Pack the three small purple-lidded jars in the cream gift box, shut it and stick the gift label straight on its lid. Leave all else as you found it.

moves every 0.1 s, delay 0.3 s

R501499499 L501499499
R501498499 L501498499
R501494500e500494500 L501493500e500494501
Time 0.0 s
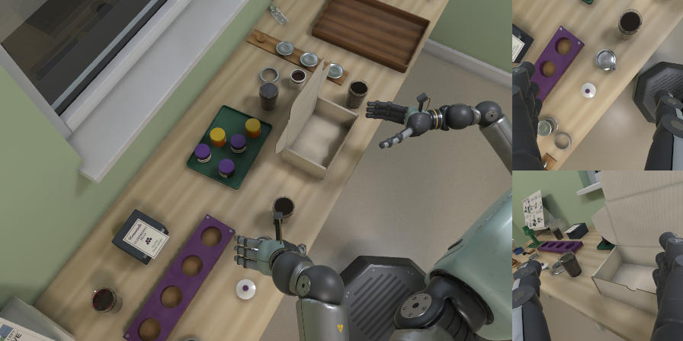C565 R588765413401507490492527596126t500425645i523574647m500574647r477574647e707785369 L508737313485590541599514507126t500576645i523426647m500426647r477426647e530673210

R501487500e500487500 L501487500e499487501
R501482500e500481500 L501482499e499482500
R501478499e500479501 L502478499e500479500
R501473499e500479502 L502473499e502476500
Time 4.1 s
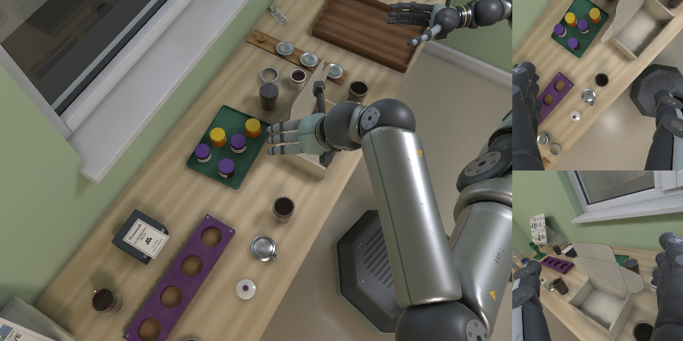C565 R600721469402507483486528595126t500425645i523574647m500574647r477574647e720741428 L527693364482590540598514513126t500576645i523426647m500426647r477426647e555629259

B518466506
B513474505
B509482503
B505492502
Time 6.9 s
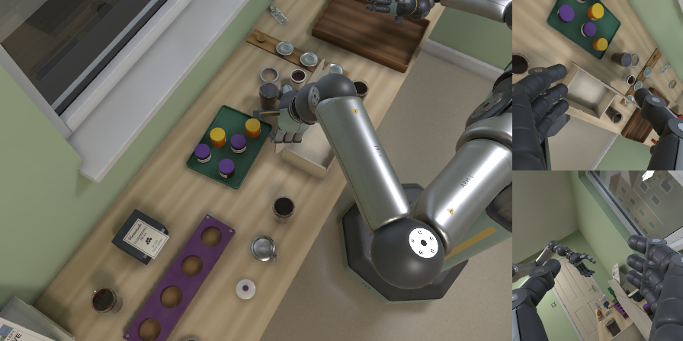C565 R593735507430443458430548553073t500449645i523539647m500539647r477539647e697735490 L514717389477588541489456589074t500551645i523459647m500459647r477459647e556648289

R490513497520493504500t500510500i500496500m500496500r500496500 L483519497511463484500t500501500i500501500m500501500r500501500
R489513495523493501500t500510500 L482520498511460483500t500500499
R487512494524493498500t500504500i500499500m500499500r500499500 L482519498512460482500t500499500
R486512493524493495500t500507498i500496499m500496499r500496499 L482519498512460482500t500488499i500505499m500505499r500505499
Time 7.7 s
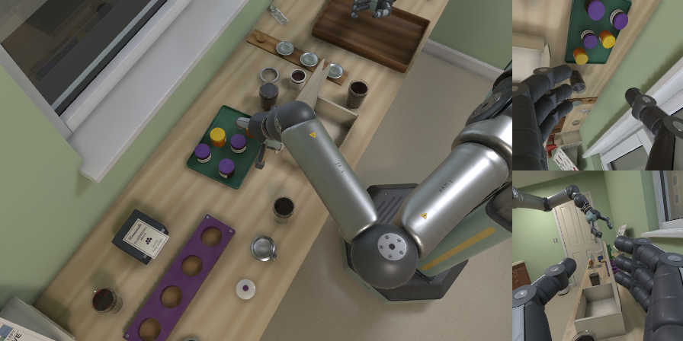C565 R582746504446472421416513553041t500467645i523526646m500526646r477526646e673711510 L498733388473587542406466510056t500539645i523465646m500465646r477465646e552661291

R478517492523495492500t500501500i500501500m500501500r500501500 L483518499513460482500
R478518492522496491500t500499500 L483519501513460482500
R478518493521497491500 L484519502514461482500
R480517494520497492500t500498501 L484519502514460482500
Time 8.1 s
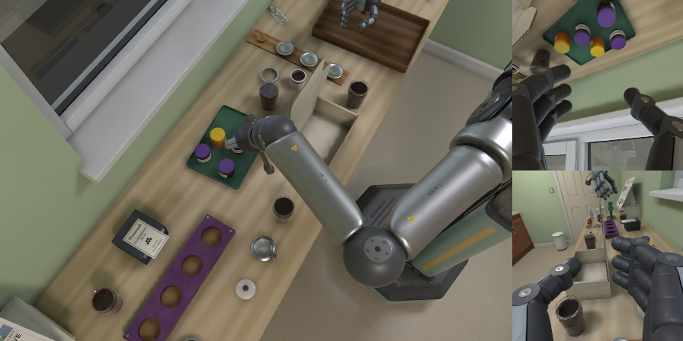C565 R573754501452506412412505548030t500475644i523523646m500523646r477523646e664700513 L490742388472586543413496450060t500540645i523462647m500462647r477462647e550670293

R483514495518497493500 L484519502514460482500
R486512495515498494500 L485519504514461482500
R490508497511499496500 L486520505514462482500
R496503499 L486520507515462482500
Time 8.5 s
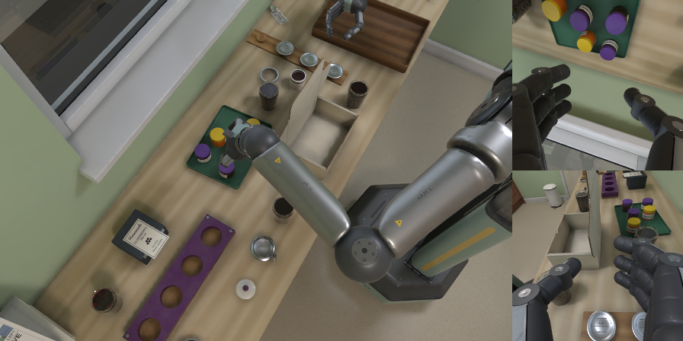C565 R563763498459538417410502544037t500472645i523526646m500526646r477526646e653691512 L481751388469585543460530413060t500540645i523462646m500462646r477462646e549682297

L486521508515461481500
L486520509515462482500
R503499499 L487521510515462482500
L487523511515461481500
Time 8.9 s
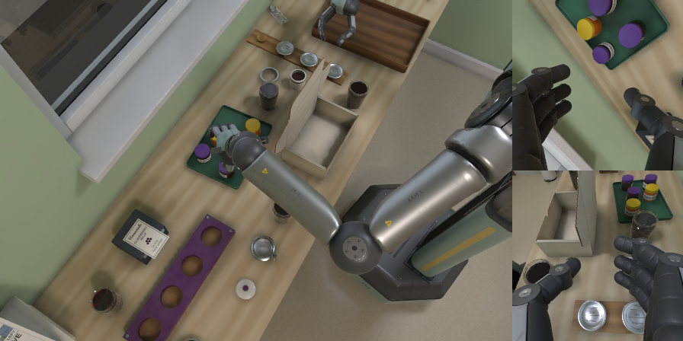C565 R559766497463550422410500543037t500471645i523526646m500526646r477526646e647688510 L474761391468584544523552418060t500540645i523462646m500462646r477462646e549695304

L487523512516461481500
L488524514516462482500
L488525516516462481500
L489525518516462481500
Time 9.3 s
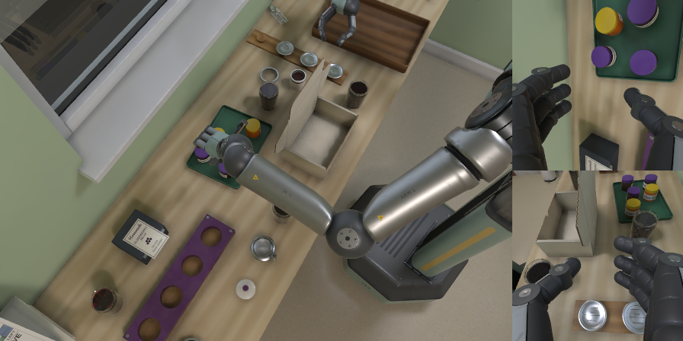C565 R559766497463550422410500543037t500471645i523526646m500526646r477526646e647688510 L467771395466583544576552461060t500540645i523462646m500462646r477462646e550708314

L490524519515464482500
L492524519514467484500
L492521517513470486500
L494518515511475488500
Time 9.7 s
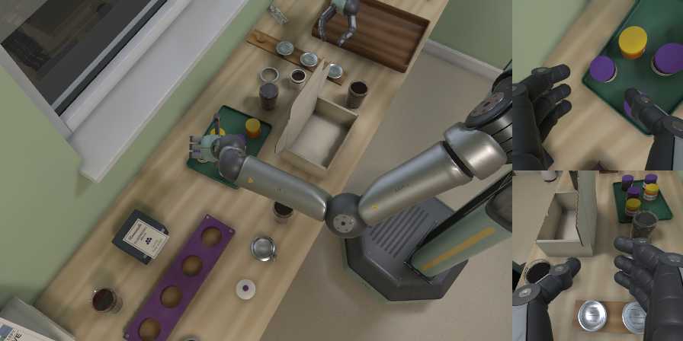C565 R559766497463550422410500543037t500471645i523526646m500526646r477526646e647688510 L462782403464582545593529521060t500540645i523462646m500462646r477462646e551718327

L497512511508482492500
L499505505504491496500
hold
hold
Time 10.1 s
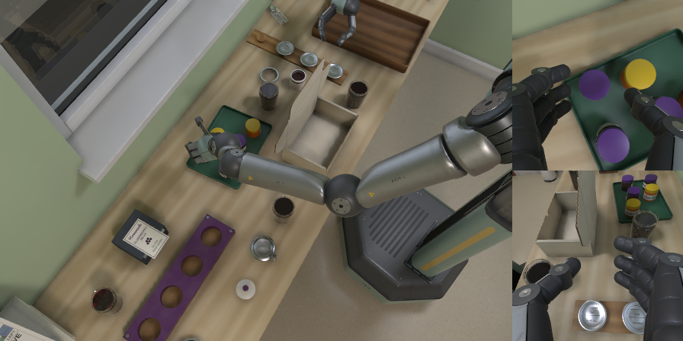C565 R559766497463550422410500543037t500471645i523526646m500526646r477526646e647688510 L458792410463581545579502561060t500540645i523462646m500462646r477462646e552724341

hold
hold
L502498500
R503499499 L503497500
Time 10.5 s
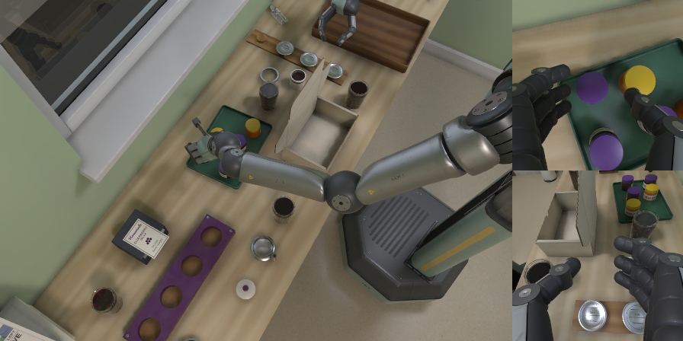C565 R559766497463550422410500543037t500471645i523526646m500526646r477526646e647688510 L457793411462581545576499565060t500540645i523462646m500462646r477462646e553725343

L503496499
R503498499 L502497499
hold
hold
L498506500
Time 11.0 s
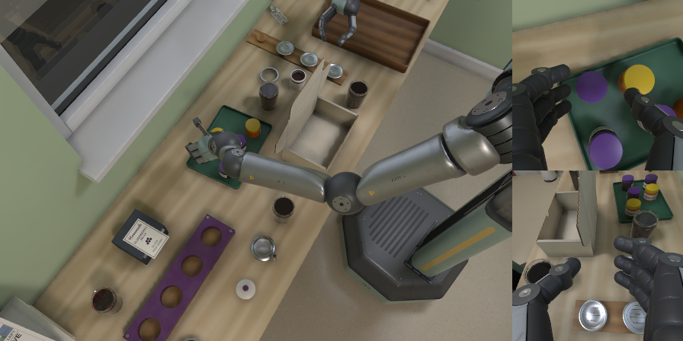C565 R560766497463550422410500543037t500471645i523526646m500526646r477526646e648687510 L458792410462581545576500565060t500540645i523462646m500462646r477462646e553725343

L495514500
L494519500
L494521501
L496522502
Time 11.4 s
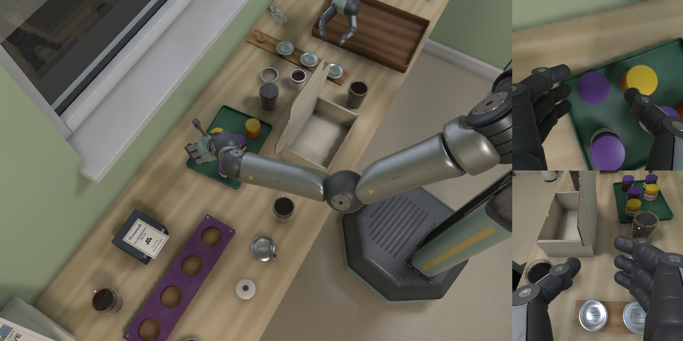C565 R560766497463550422410500543037t500471645i523526646m500526646r477526646e648687510 L457794410462581545576499564060t500540645i523462646m500462646r477462646e553725344

L497519502
L498515502
L500510501
L502504500
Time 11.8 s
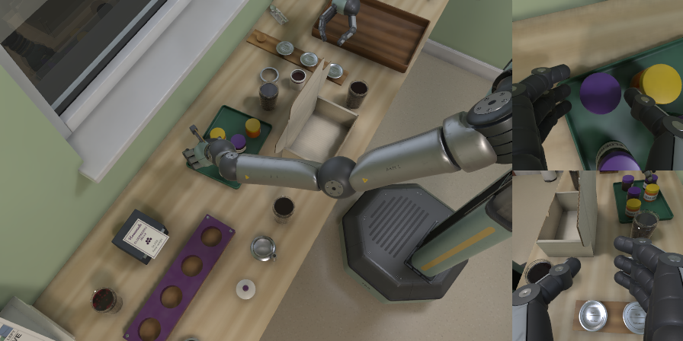C565 R560766497463550422410500543037t500471645i523526646m500526646r477526646e648687510 L454804411463581545577499564060t500540645i523462646m500462646r477462646e549721351

hold
hold
hold
L503498500
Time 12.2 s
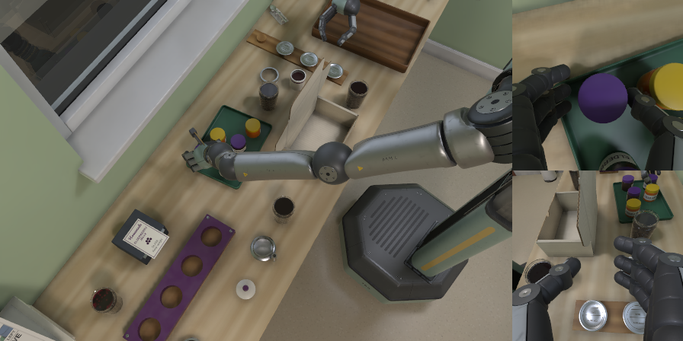C565 R560766497463550422410500543037t500471645i523526646m500526646r477526646e648687510 L453809411462581545577499564060t500540645i523462646m500462646r477462646e546717358

Lt500498500i500502500m500502500r500502500
Lt500495500i500505500m500505500r500505500
Lt500491500
Lt500495500i500505500m500505500r500505500
Lt500501500i500505500m500505500r500505500
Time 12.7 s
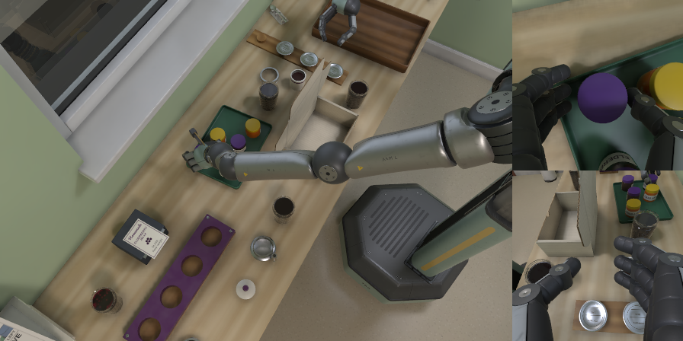C565 R560766497463550422410500543037t500471645i523526646m500526646r477526646e648687510 L453809411462581545576499564059t500539645i523463647m500463647r477463647e546717358

Li500505500m500505500r500505500
Lt500497500i500501500m500501500r500501500
Lt500490498i500502499m500502499r500502499
Lt500484497i500504499m500505499r500504499
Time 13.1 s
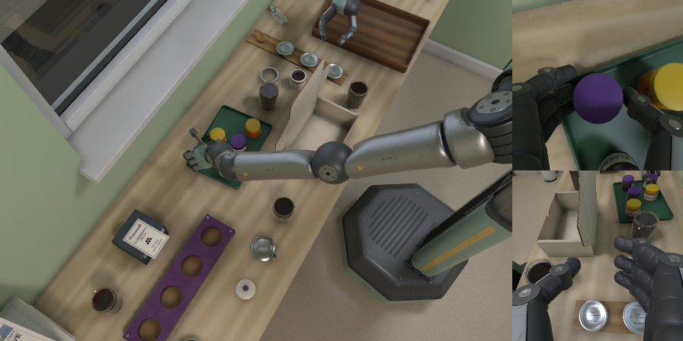C565 R560766497463550422410500543037t500471645i523526646m500526646r477526646e648687510 L453809412462581545576499564050t500536645i523469647m500468647r477469647e546717358

Lt500485497i500505499m500508499r500505499
L503496499t500486497i500505499m500511498r500508499
L504488498i500504499m500513497r500509498
L505479496r500510498
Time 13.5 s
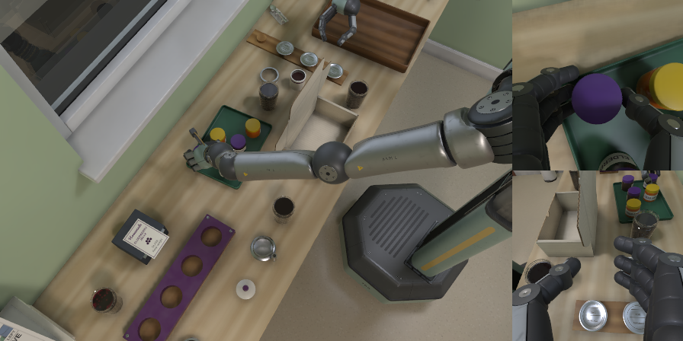C565 R560766497463550422410500543037t500471645i523526646m500526646r477526646e648687510 L453809412462581545576499564046t500531645i523472646m500468647r477470646e546717358

L509472493i500502500
L514470491500501501500
L521472488500502500500
L528476485500502500500e515510466
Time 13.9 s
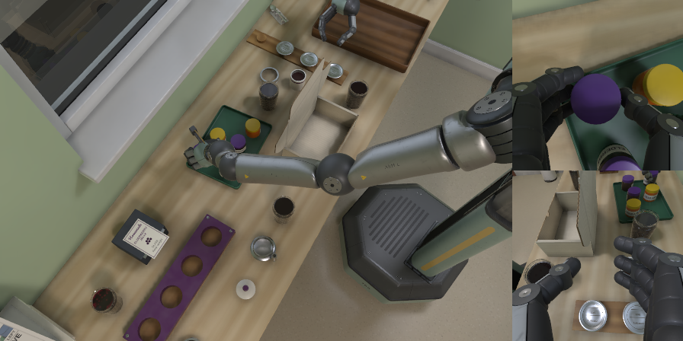C565 R560766497463550422410500543037t500471645i523526646m500526646r477526646e648687510 L454803410462581545576500565045t500531645i523476645m500468647r477470646e548721352

L536482482500503500500
L543487479501504500500
L546489477501504500500
L548491477500504500500
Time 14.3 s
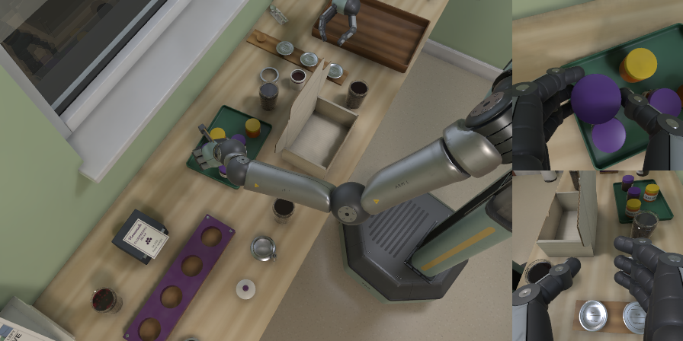C565 R560766497463550422410500543037t500471645i523526646m500526646r477526646e648687510 L464793405463581545578500563045t500531645i523477645m500468646r477470646e556727337

L548491477500504500500
L547491478501504500500
L547491480501504500500
L547492483500505500500
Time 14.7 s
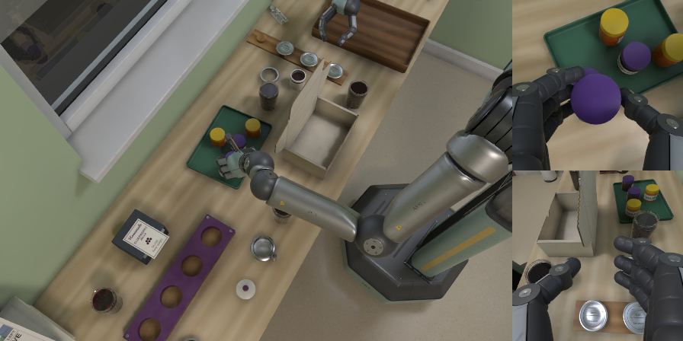C565 R560766497463550422410500543037t500471645i523526646m500526646r477526646e648687510 L483789395465581547581500559045t500531645i523477645m500468646r477470646e570731319

L548493490500505499500
L548493498500504499500e526497482
L549493507500504500500e525499487
L550494515500504500500
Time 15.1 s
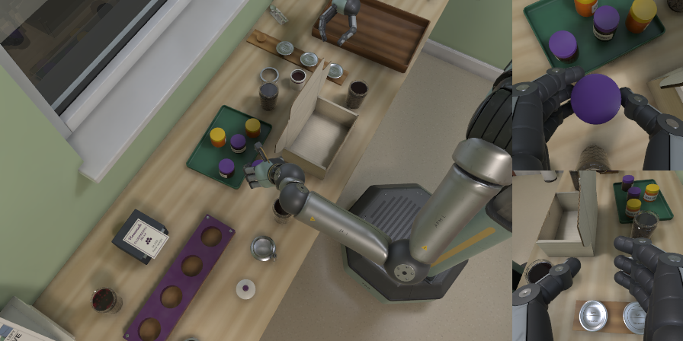C565 R560766497463550422410500543037t500471645i523526646m500526646r477526646e648687510 L504786387468581550585501553045t500531645i523477645m500468646r477470646e584731305

L548495520500504500500
L546496523500504500500
L542497527500504500500
L538497532500504500500
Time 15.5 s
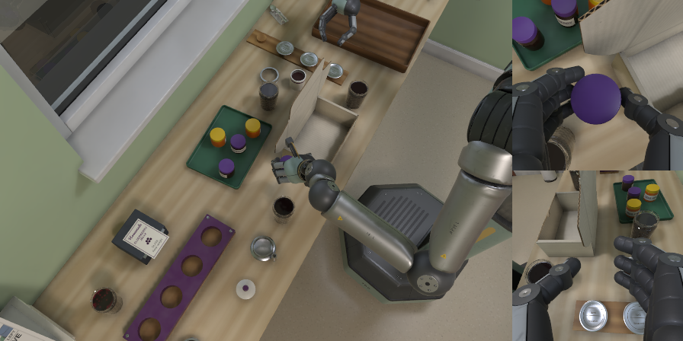C565 R560766497463550422410500543037t500471645i523526646m500526646r477526646e647687510 L525784391471581551588500548045t500531645i523477645m500468646r477470646e596731299

L532497538501504500500
L529499543501504499500
L527499546500504499500
L525499545500504500500
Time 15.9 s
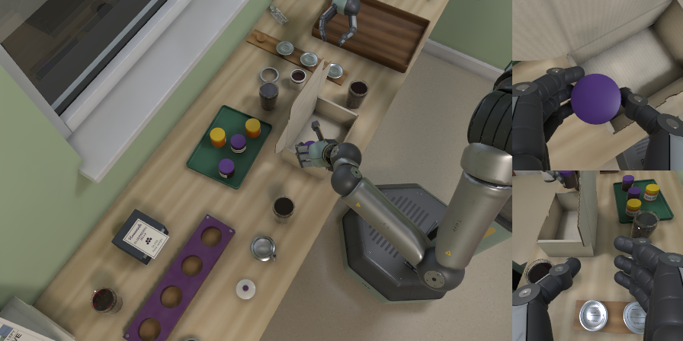C565 R560766497463550422410500543037t500471645i523526646m500526646r477526646e647687510 L542783404474581553590501543045t500531645i523477645m500468646r477470646e604735302

L525499544500504500500
L524500540500503500500
L519499534501503500500
L515499526
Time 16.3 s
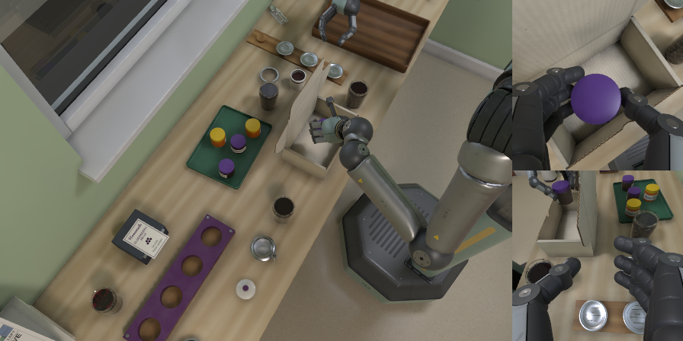C565 R560766497463550422410500543037t500471645i523526646m500526646r477526646e647687510 L553783424478581554593500538045t500531645i523477645m500468646r477470646e603742315

L509499514500501500500
L504499504
hold
hold
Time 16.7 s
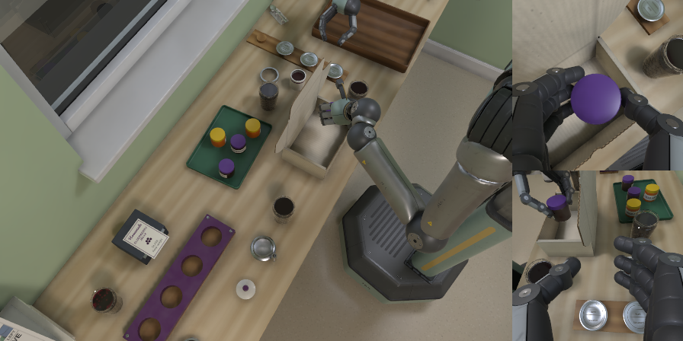C565 R560766497463550422410500543037t500471645i523526646m500526646r477526646e647687510 L560783438480581555594499534045t500531645i523477645m500468646r477470646e604746326

L501499499
hold
L501500499
hold
hold
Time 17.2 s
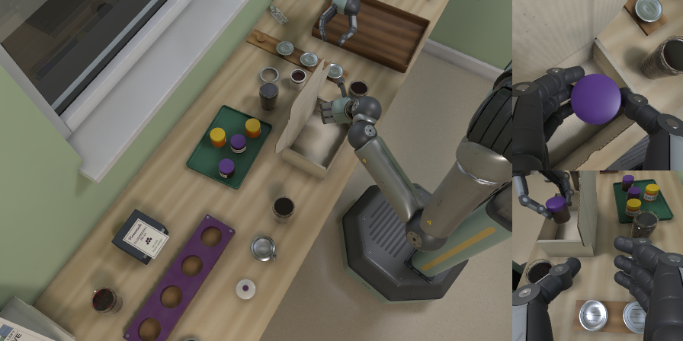C565 R560766497463550422410500543037t500471645i523526646m500526646r477526646e647687510 L560783439480581555594500534045t500531645i523477645m500468646r477470646e604747327

hold
L500508501
L499518503
L499526503e493498495
L500530503
